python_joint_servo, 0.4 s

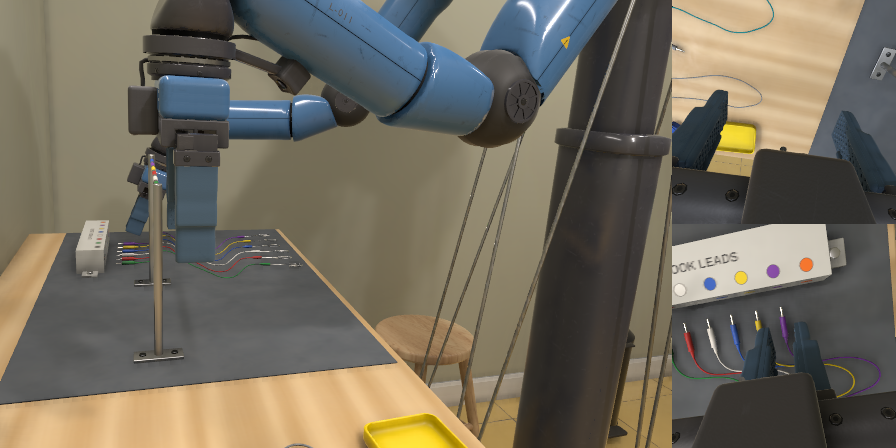R joints 20 24 63 8 -66 -21, 629 -388 39, 37 -1 -93, -1 -100 0, 20. L joints 7 29 86 0 -115 -7, 590 275 199, 0 0 -100, 0 -100 0, 94. Torso joints 757. Base. Camera 634 747 319, -34 -91 -23, -94 33 6
right.servo_j([0.351, 0.417, 1.094, 0.135, -1.152, -0.372])
right.gripper.move(0.020)
left.servo_j([0.117, 0.509, 1.501, 0.000, -2.009, -0.119])
left.gripper.move(0.094)
torso.move(0.757)
base.move(0.000, 0.000, 0.000)

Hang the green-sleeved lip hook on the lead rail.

right.servo_j([0.279, 0.212, 1.478, 0.082, -1.348, -0.239])
left.servo_j([0.117, 0.510, 1.500, 0.000, -2.008, -0.118])
